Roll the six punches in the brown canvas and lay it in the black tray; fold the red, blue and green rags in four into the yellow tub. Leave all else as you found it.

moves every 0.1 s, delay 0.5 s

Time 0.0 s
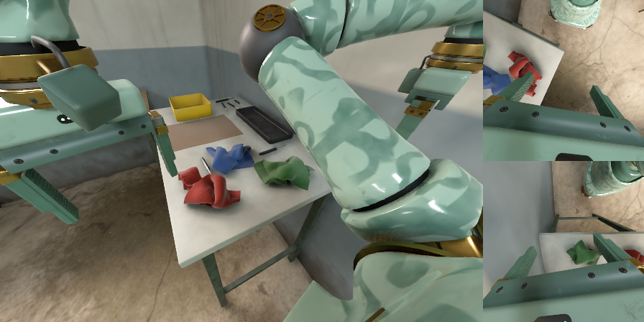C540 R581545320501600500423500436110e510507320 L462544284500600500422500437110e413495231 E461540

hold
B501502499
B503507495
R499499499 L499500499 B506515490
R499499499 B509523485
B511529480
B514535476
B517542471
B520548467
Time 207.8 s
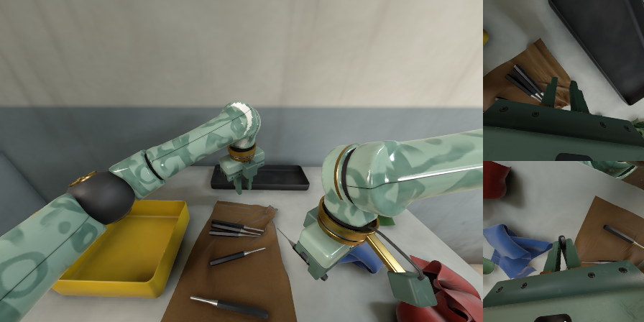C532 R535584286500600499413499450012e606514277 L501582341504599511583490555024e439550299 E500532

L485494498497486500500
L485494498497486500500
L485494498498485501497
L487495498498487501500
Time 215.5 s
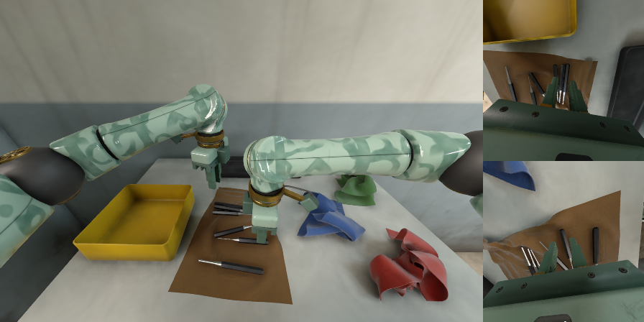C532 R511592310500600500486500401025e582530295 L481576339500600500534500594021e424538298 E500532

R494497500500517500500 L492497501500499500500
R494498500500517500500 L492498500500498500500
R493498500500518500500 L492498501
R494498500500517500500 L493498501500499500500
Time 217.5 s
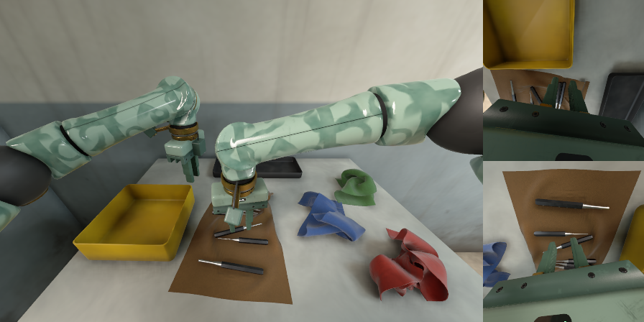C532 R498587311501600500401501489028e565512292 L465573342500600500526500596021e413536295 E500532

R495501502500517500500 L492498501
R495501502500517500500 L493498501500499500500
R495501501500517500500 L493498501
R495501501501518500500e494500500 L493497501500499500500
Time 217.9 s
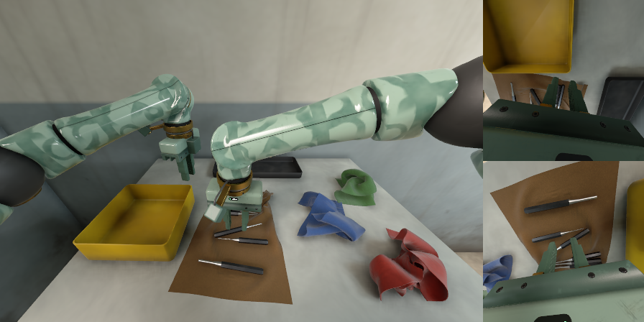C532 R496587312501600500401501515028e562509291 L461572343500600500525500597021e412536294 E500532

R495501502501518500500e497504502 L493497501500499500500
R495501501500517500500 L493498501500499500500
R495502501500517500500 L492498501500499500500
R495501502501517500500 L492498501500498500500
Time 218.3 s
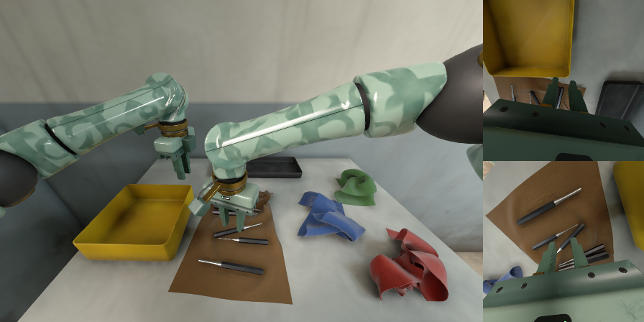C532 R494588313501600499408501540028e558508290 L458571344500600500523500597021e410535293 E500532

R496501502501517500500 L493498500
R496501502500518501500 L493498500
R495501502500518501500 L493497501500499500500
R495501501500517500500 L493497501
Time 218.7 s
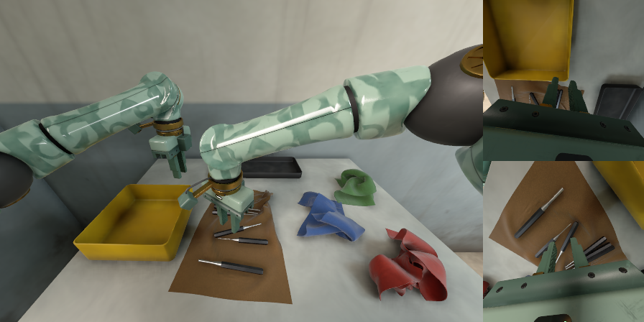C532 R492589314501600499422502563028e555508290 L455571345500600500522500598021e408535293 E500532

R495501501500517500500 L492498501500499501500
R495501502501517500500 L492498501501499501500
R496503501501516500500 L494498501501499500500
R496504500500513500500 L495498500500499500500
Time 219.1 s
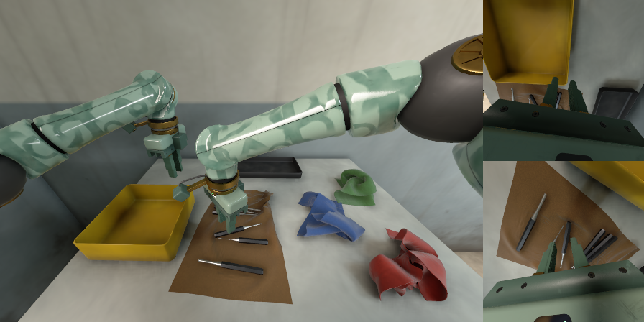C532 R490590315501600499442501581028e551507289 L452570345500600499520500598021e407535292 E500532

R498507500500507500500 L496498500
R500510500
R500507500 L499499499
hold
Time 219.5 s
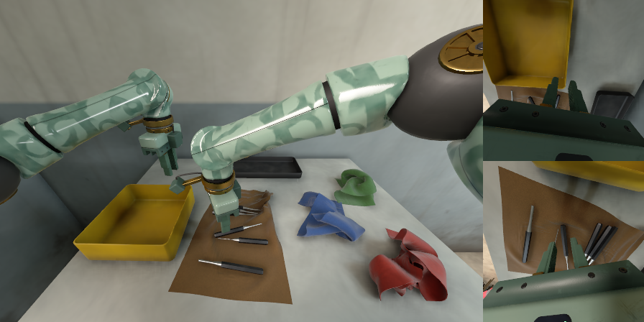C532 R487591316501600500465501593028e547506288 L448570346500600500518500598021e406535291 E500532

R500500499
hold
hold
R502499500
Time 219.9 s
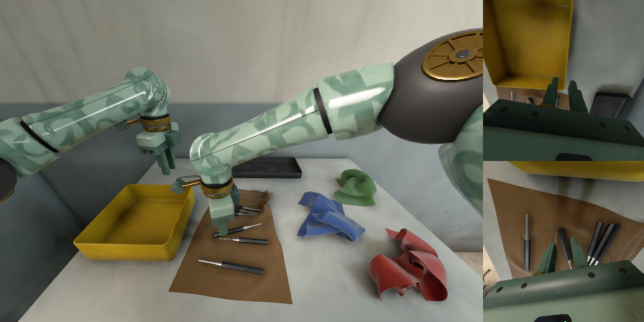C532 R487594316501600499473501596028e545507288 L447569346500600500517500598021e405534291 E500532

R504499501500500500495
R506500501
R506500501
R506500500
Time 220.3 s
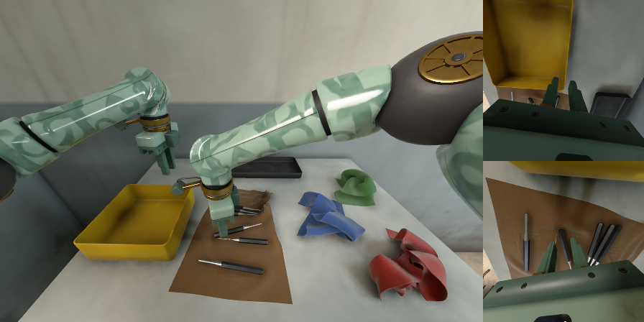C532 R487595316501600499473501596028e545507288 L447569346500600500517500598021e405534291 E500532

R505500500500499501497
R505501501
R505502501
R505503500
